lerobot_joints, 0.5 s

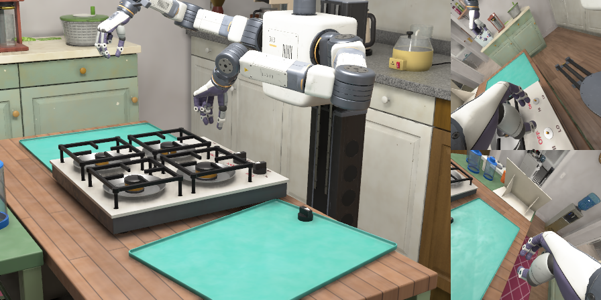R joints 110 78 -89 107 82 -77 30, 530 -397 264, 0 0 -100, 100 0 0, 21, tips 15 28 124, 24 65 125, 6 65 125, -10 41 65, -21 39 60. L joints 82 55 -78 117 107 -63 -29, 441 118 141, -1 -2 -100, -6 100 -2, 39, tips 14 -19 125, 24 -74 125, 7 -74 125, -10 -40 66, -21 -39 59. Torso joints 639. Base. Camera 1366 1689 628, -50 -81 -30, -85 52 1
{"right_j1.pos": 110.5, "right_j2.pos": 77.6, "right_j3.pos": -88.9, "right_j4.pos": 107.1, "right_j5.pos": 82.0, "right_j6.pos": -76.5, "right_j7.pos": 30.2, "right_grip.pos": 22, "right_thumb_x.pos": 14.9, "right_thumb_y.pos": 28.5, "right_thumb_z.pos": 123.9, "right_index_x.pos": 24.3, "right_index_y.pos": 64.6, "right_index_z.pos": 125.0, "right_middle_x.pos": 5.9, "right_middle_y.pos": 64.6, "right_middle_z.pos": 125.1, "right_ring_x.pos": -9.7, "right_ring_y.pos": 40.7, "right_ring_z.pos": 65.5, "right_little_x.pos": -21.4, "right_little_y.pos": 38.8, "right_little_z.pos": 59.8, "left_j1.pos": 82.1, "left_j2.pos": 55.4, "left_j3.pos": -77.8, "left_j4.pos": 116.5, "left_j5.pos": 106.7, "left_j6.pos": -63.2, "left_j7.pos": -29.1, "left_grip.pos": 41, "left_thumb_x.pos": 14.5, "left_thumb_y.pos": -19.4, "left_thumb_z.pos": 124.6, "left_index_x.pos": 23.5, "left_index_y.pos": -73.8, "left_index_z.pos": 125.2, "left_middle_x.pos": 6.6, "left_middle_y.pos": -73.7, "left_middle_z.pos": 125.2, "left_ring_x.pos": -9.7, "left_ring_y.pos": -40.1, "left_ring_z.pos": 66.1, "left_little_x.pos": -21.5, "left_little_y.pos": -38.9, "left_little_z.pos": 59.4, "t1.pos": 639.2, "forward.pos": 0.0, "left.pos": 0.0, "turn_left.pos": 0.0}

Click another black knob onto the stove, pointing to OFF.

{"right_j1.pos": 110.4, "right_j2.pos": 77.7, "right_j3.pos": -88.9, "right_j4.pos": 107.1, "right_j5.pos": 82.0, "right_j6.pos": -76.4, "right_j7.pos": 30.1, "right_grip.pos": 22, "right_thumb_x.pos": 15.3, "right_thumb_y.pos": 28.2, "right_thumb_z.pos": 123.9, "right_index_x.pos": 24.2, "right_index_y.pos": 64.6, "right_index_z.pos": 125.0, "right_middle_x.pos": 5.8, "right_middle_y.pos": 65.0, "right_middle_z.pos": 125.2, "right_ring_x.pos": -9.7, "right_ring_y.pos": 40.7, "right_ring_z.pos": 64.9, "right_little_x.pos": -21.2, "right_little_y.pos": 38.8, "right_little_z.pos": 59.9, "left_j1.pos": 80.2, "left_j2.pos": 74.1, "left_j3.pos": -75.2, "left_j4.pos": 121.9, "left_j5.pos": 103.3, "left_j6.pos": -60.2, "left_j7.pos": -20.4, "left_grip.pos": 42, "left_thumb_x.pos": 14.6, "left_thumb_y.pos": -18.6, "left_thumb_z.pos": 124.6, "left_index_x.pos": 23.5, "left_index_y.pos": -74.2, "left_index_z.pos": 125.1, "left_middle_x.pos": 6.6, "left_middle_y.pos": -74.1, "left_middle_z.pos": 125.2, "left_ring_x.pos": -9.8, "left_ring_y.pos": -40.1, "left_ring_z.pos": 66.2, "left_little_x.pos": -21.3, "left_little_y.pos": -38.9, "left_little_z.pos": 59.5, "t1.pos": 639.2, "forward.pos": 0.0, "left.pos": -0.3, "turn_left.pos": 0.0}
